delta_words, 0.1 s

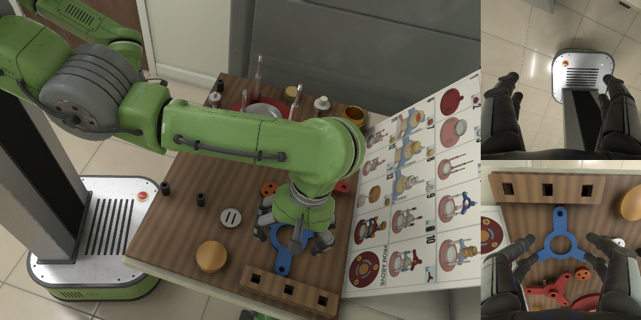R 127 600 268, 0 100 -1, -97 0 26, 79, tips 18 -47 146, 18 47 147, -18 48 147, -18 -47 147. L -252 831 752, 0 100 0, 2 0 -100, 126, tips 18 74 147, 18 -74 147, -18 -74 147, -18 74 147. Base. Camera 1526, 5 81 58, 100 -6 0

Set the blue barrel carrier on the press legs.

R right 1 down 13 tipaway 0t500500500i500501500m500500500r500500500 L right 0 tipaway 0 B500500500
